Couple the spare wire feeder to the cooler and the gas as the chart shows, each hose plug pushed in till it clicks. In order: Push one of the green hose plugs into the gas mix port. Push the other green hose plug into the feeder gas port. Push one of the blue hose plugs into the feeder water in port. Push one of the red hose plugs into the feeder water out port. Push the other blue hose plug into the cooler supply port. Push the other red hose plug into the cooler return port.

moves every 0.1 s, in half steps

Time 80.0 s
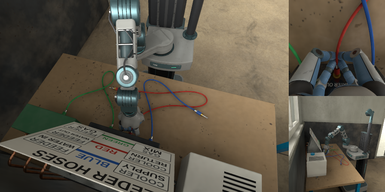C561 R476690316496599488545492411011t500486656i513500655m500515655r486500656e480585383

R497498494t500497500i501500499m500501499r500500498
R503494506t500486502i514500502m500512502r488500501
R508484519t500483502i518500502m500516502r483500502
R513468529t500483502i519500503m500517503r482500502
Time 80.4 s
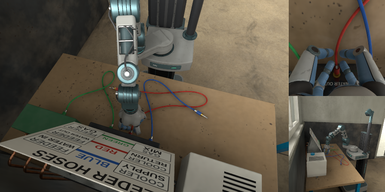C561 R477688319496599487545490411035t500472657i525500657m500526657r474500657e480583386

R519452532500496500500t500493500i510500501m500509501r490500501
R535450529502486500500t500498500m500503500r496500500
R561460526504472500500
R583472524506462499500i499500500m500499500r501500500
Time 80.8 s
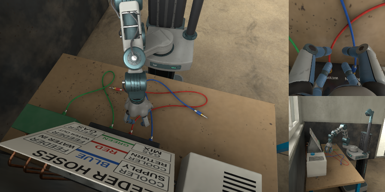C561 R487679325498599487557491418045t500468657i532500658m500532657r468500657e482579395

R595480522506454499500
R605488523506450499500
R611492525506448499500
R615498524508446501500
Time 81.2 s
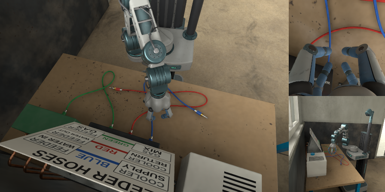C561 R509676330501600491582494444044t500468658i531500658m500531657r468500657e488578397

R615504524508444501500
R615510524506444501500
R617514526506444501500
R613516524504446502500
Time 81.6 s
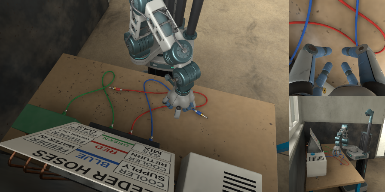C561 R534679335502600497598497481044t500468658i531500658m500531657r468500657e497578392

R607520523504450504500
R593518521504456504500
R576516516504462502500
R558512512502472500500
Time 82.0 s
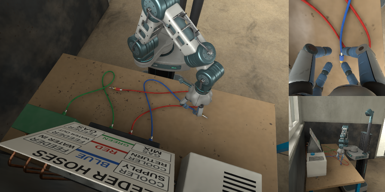C561 R552682339500600500599500512044t500468658i531500658m500531657r468500657e508580386

R541508510500480500500
R525506507500488500500
hold
hold
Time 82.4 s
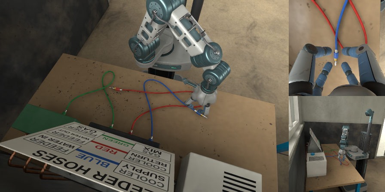C561 R556683341500600500598500519044t500468658i531500658m500531657r468500657e512581384

hold
R507506493500504500500e503512494
R514516484500506500500
R520532480500508500500
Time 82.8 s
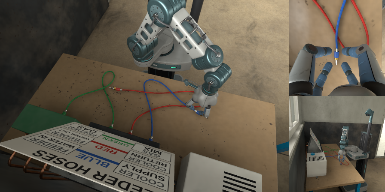C561 R558685338500600500599500517044t500468658i531500658m500531657r468500657e514583383

R524544477500508500500
R520550480500506500500
R514546484498506498500
R507538493
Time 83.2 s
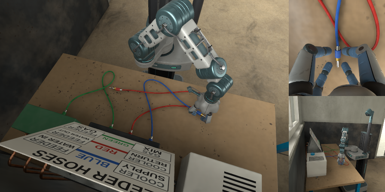C561 R562695335500600500599500512044t500468658i531500658m500531657r468500657e520588376

R500526500
R491514509500500500500
R484508516
R480502520
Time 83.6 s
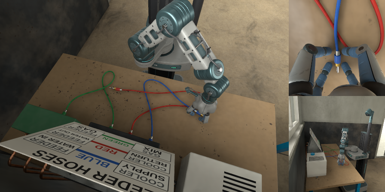C561 R560698337500600500599500512044t500468658i531500657m500531657r468500657e520588376

R478502520
R483500514i501500500
R489500509i502500500
hold
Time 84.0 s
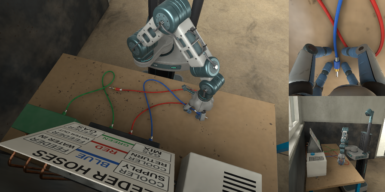C561 R557698340500600500599500512044t500468658i531500657m500531657r468500657e518587378

R496500502
hold
Rt500505500i496500500m500495500r505500500
hold
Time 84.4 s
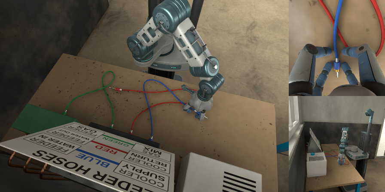C561 R557698340500600500599500512040t500470658i530500657m500530657r470500658e518587378

Rt500505500i496500500m500495500r505500500
Rt500505500i496500500m500495500r505500500
Rt500505500i496500500m500495500r505500500
Rt500505500i496500500m500495500r505500500
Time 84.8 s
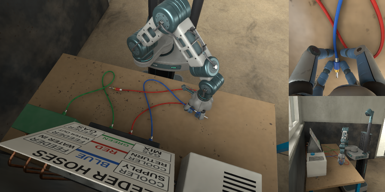C561 R557698340500600500599500512029t500477658i525500657m500524658r476500658e518587378

Rt500505500i496500500m500499500r501500500
Rt500505500i496500500m500501500
Rt500505500i496500500
Rt500506500i496500501
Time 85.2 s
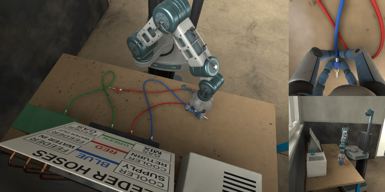C561 R557698340500600500599500512024t500482658i521500657m500525658r476500658e518587379

Rt500506500i496500501
Rt500506500i495500500
Rt500506500i494500500
Rt500507499i493500499
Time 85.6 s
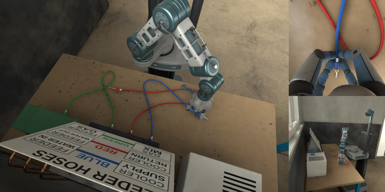C561 R557698340500600500599500512021t500486659i518500659m500526658r476500658e517587379

Rt500502499i492500499
R502504500t500504498i495500498m500498499r501500499
Rt500513493i483500491m500485494r514500494
Rt500521488i471500482m500473486r526500486
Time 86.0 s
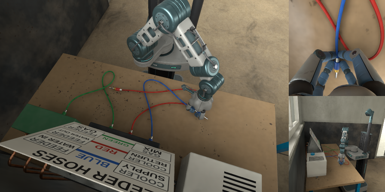C561 R557698340500600500599500512017t500487659i517500659m500523657r479500656e518587379

Rt500527483i463500474m500466479r533500480
hold
Ri465500476
Rm500469481
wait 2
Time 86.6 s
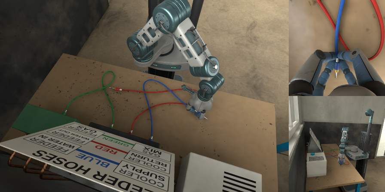C561 R557698340500600500599500512014t500489658i515500658m500522656r481500656e518587378

hold
hold
hold
hold
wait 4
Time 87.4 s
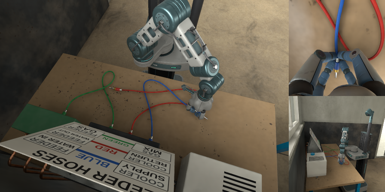C561 R557698340500600500599500512014t500489658i515500658m500522656r481500656e518587378

hold
hold
R499490494500504500500
R499474490500508500500
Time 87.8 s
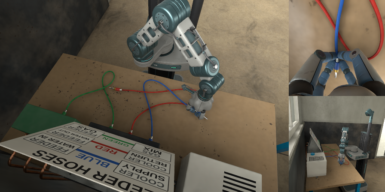C561 R557697339500600500600500510014t500489658i515500658m500522656r481500656e517587379

R498454482500512500500
R498444476500518500500
R498442460500528500500
R497448448500538500500
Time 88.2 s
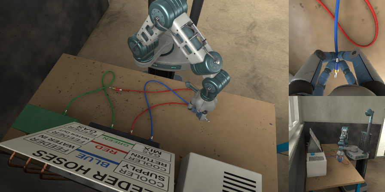C561 R556686333500600500600500493014t500489658i515500658m500522656r481500656e515584379

R495462436500548500500
R493476432500552500500
R495488430500552500500
R495496430500552500500
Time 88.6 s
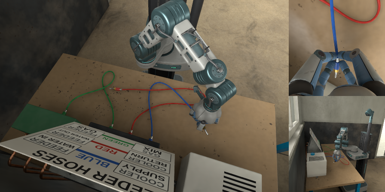C561 R555681319500600500590500457014t500489658i515500658m500522656r481500656e516586373

R495502428500552500500
R493504430500552500500
R495508436498548500500
R496512444498544500500
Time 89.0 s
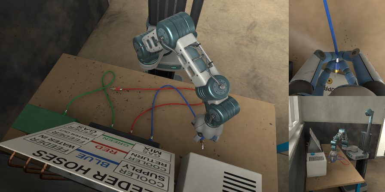C561 R554683305500600500569500428014t500489658i515500658m500522656r481500656e520591364

R497520452498536500500
R496526460500528500500
R497524472500520500500
R498518482498514500500
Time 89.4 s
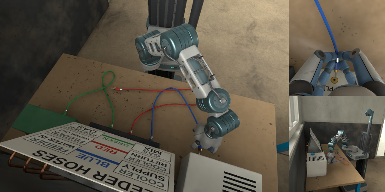C561 R554688297500600501554501416014t500489658i515500658m500522656r481500656e522596357

R497508492498508500500
R500502498
hold
hold
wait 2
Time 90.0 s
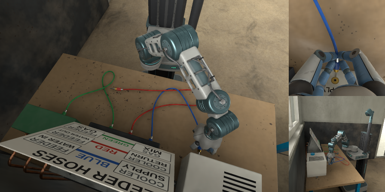C561 R554688297500600500552500415014t500489658i515500658m500522656r481500656e523597356

R498500496
R497500492
R497498490
R497500492
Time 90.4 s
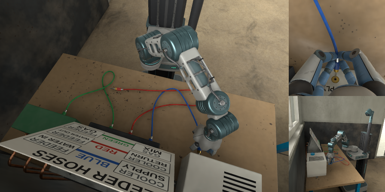C561 R553688295500600500552500415014t500489658i515500658m500522656r481500656e523597355

R497500492
R497500492
R495498490
R495498490
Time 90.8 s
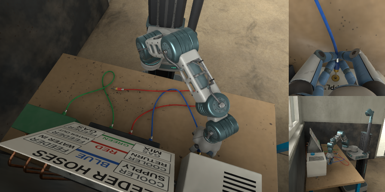C561 R552688294500600500552500415014t500489658i515500658m500522656r481500656e523598354

R499500492
R499500494500502500500
R497498494500506500500
R497498494500508500500
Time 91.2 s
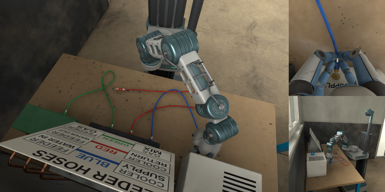C561 R552688292500600500551500414014t500489658i515500658m500522656r481500656e523599353

R497498492500508500500
R495500490500508500500
R495500490500506500500
R493500489
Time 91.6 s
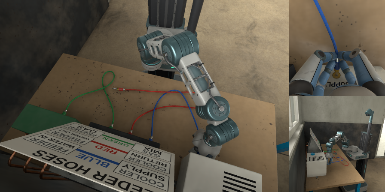C561 R552688291500600501547501412014t500489658i515500658m500522656r482500656e523600352

R491498487
R490498485
R493500491
hold
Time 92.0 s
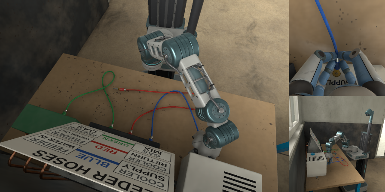C561 R551688289500600501547501412014t500489658i515500658m500522656r482500655e523600351

hold
R496500496t500523485i468500478m500470482r527500483
R498498500t500511492i481500488m500480490r517500491
R498498502t500493498i500500497m500496498r501500499e494502505
Rt500487500i510500500m500503501r493500502
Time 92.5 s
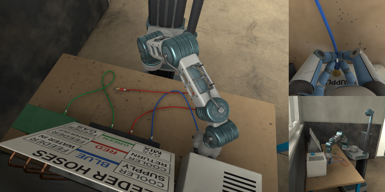C561 R551688289500600500547500412016t500488657i516500657m500522657r481500656e523600352

R500500502t500485500i511500500m500504501r493500502
R502502504t500488501i510500501r493500502
R505504510494502501500t500494500i505500500
R508506515488502503500t500504500i496500500m500496500r504500500
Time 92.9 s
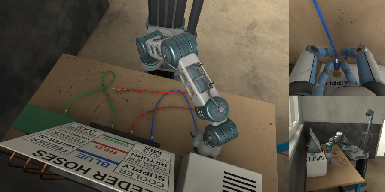C561 R551688290500600499546499411035t500472658i527500657m500526658r474500658e522600353

R508508521486502505500t500511500i494500500m500495500
R508508521486502505500i493500500m500495500r506500500
R508506517488502503500t500505500i495500500m500495500r499500500
R505504514490500503500t500503500i495500500m500495500
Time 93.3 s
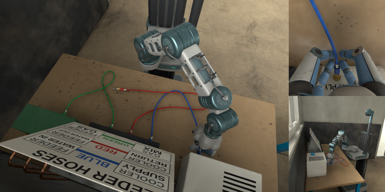C561 R553690294497599489544492411020t500482658i520500657m500521658r478500658e524596359

R503502508494500503500t500505498i493500497m500492497r508500497
R500500502t500511495i485500492m500484492r519500492
R497500492t500515492i479500488m500478487r526500487
R495498486t500508496i490500495m500487493r513500494
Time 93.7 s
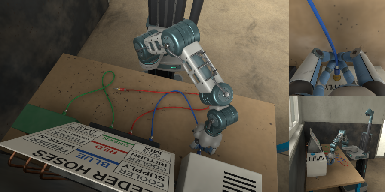C561 R553690294496599487545490411007t500488655i511500653m500515656r486500655e524596360

R494498484i494500497
R492498481t500504498m500491495r509500496
R487500475r508500496
R485498471i495500498m500492496
